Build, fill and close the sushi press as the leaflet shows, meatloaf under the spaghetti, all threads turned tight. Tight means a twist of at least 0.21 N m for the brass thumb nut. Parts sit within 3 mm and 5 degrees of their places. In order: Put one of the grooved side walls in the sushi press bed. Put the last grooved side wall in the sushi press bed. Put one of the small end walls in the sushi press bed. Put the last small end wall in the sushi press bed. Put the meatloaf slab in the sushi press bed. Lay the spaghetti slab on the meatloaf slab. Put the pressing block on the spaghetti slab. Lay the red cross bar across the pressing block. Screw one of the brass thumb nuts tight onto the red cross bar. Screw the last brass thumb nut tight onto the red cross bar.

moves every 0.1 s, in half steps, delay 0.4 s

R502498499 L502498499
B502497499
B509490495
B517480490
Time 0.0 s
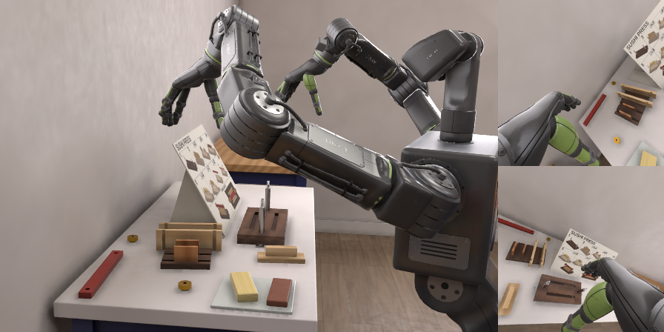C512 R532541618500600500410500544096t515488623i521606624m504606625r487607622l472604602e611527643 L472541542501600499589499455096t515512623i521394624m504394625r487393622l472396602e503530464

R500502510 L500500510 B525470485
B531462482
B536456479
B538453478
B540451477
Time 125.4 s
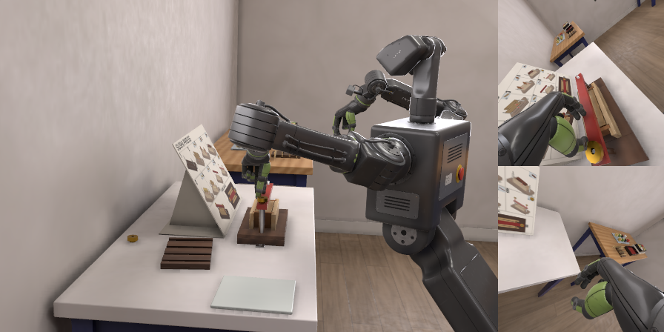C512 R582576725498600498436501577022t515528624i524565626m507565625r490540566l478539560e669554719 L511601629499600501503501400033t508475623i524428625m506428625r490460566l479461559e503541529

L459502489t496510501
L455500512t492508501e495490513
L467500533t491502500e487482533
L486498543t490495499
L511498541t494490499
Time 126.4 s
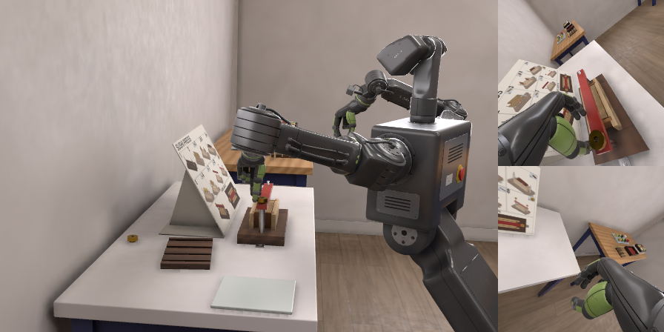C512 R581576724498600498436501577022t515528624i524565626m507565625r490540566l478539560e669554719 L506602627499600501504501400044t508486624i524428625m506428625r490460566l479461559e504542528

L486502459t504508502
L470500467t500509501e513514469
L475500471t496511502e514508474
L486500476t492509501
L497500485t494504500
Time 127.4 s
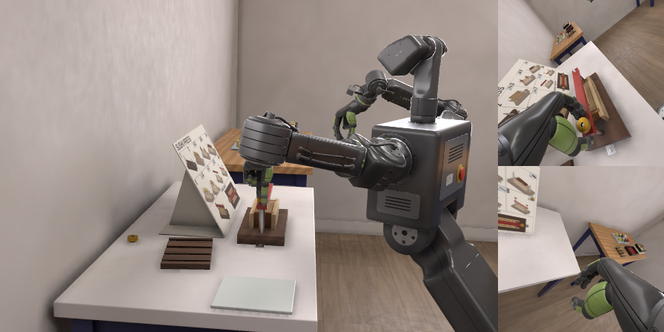C512 R582576724498600498436500577022t515528624i524565626m507565625r490540566l478539560e669554719 L510602617500600501504501400038t516481625i524428625m506428625r490460566l479461559e508546517

hold
L500498500
hold
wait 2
L502498499499470498500t500501500i500498501m500499500
L502496499499438498500e495502506
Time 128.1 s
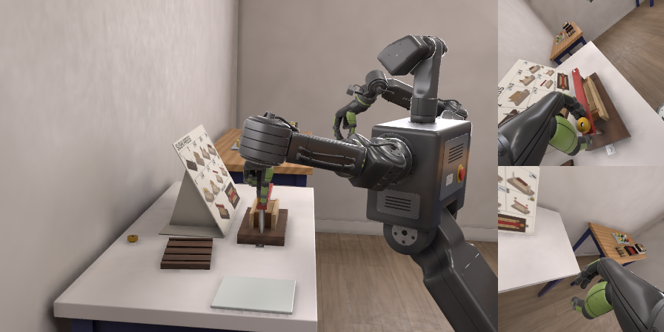C512 R582576724498600498436500577022t515528624i524565626m507565625r490540566l478539560e669554719 L511602617499600501504501400036t515479625i524428625m506428625r490460566l479461559e508545517

L503494501500426500500e485512520
L502494499499418498500e473514535
L500494500501412497500
L501496502502404499500
L501498502500404500500
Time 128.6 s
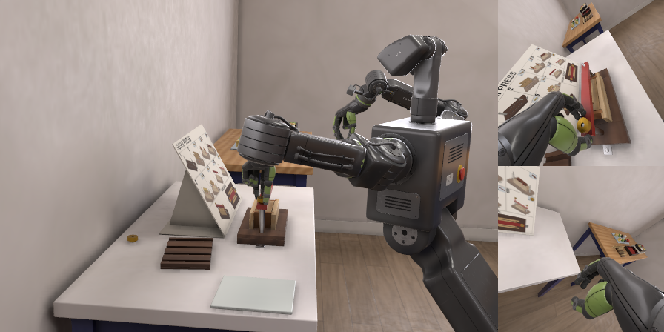C512 R582576724498600498436500577022t515528624i524565626m507565625r490540566l478539560e669554719 L511601618500600500532500405038t515479625i524426626m506427625r490460566l479461559e507545518

L501498502500436500500
L500498500498476501500
hold
hold
hold
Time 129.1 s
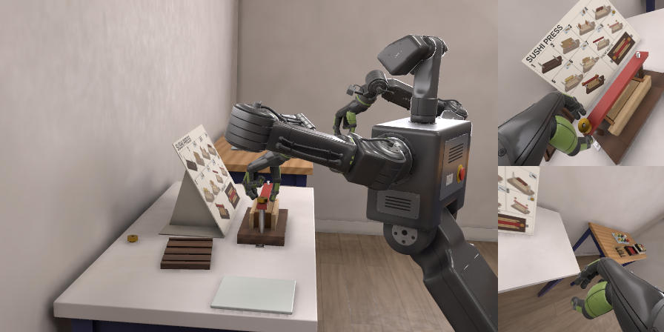C512 R582576724498600498436500577022t515528624i524565626m507565625r490540566l478539560e669554719 L511600618500600501591500459038t515480625i524426626m506427625r490460566l479461559e500542536

hold
L503500498
hold
hold
hold
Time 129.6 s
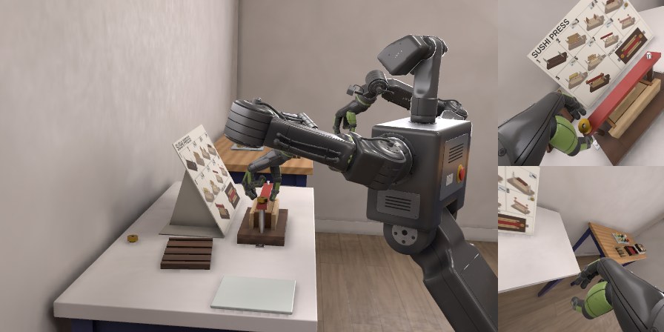C512 R582576724498600498436500577022t515528624i524565626m507565625r490540566l478539560e669554719 L510600618500600500593500464038t515480625i524426626m506427625r490460566l479461559e500540540

L501502497502500499500t500489500i500513500m500511500
L499504496502502499500t500487500m500512500
L499504496502508499500t500496499i499503499m500502499
L501502497500518500500t501489496i498504497m500504497r500500498l500500499
L502502496500546500500t502477492i498510496m499509495r500500497l500500497
L502500496500576500500t503471489i498514495m499513495l501500497
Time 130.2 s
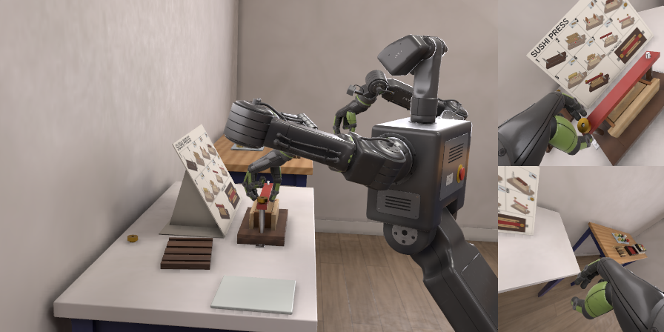C512 R582576724498600498436500577022t515528624i524565626m507565625r490540566l478539560e669554719 L511601618500600501593500464027t515474625i524433626m506432626r490460566l479461559e500541540

L501498497501590502500t501473490r500500497
L501498497501588502500i498516495m500513495r500500497l501499498
L502498499501568502500t497474489l500500498e520520455
L503498501500468500500t495474490m501511496r500500497l500500498
Ll500500498
